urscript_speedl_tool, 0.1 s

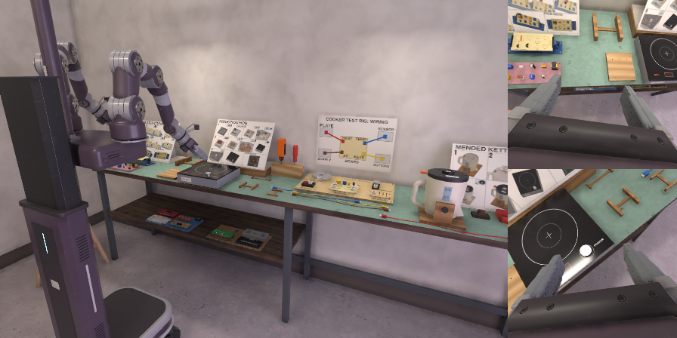R -280 388 1503, 53 76 37, 56 1 -83, 94. L -764 260 1666, 44 71 55, 79 -1 -61, 94. Base. Camera 575, 0 29 96, 100 1 0

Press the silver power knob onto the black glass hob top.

speedl(in_tool([-0.002, 0.032, -0.088, 0.00, 0.00, 0.00]), a=5) # right
rq_move(1) # right
speedl(in_tool([0.000, 0.000, 0.000, 0.00, 0.00, 0.00]), a=5) # left
rq_move(0) # left
set_base([0.000, 0.000, 0.00])
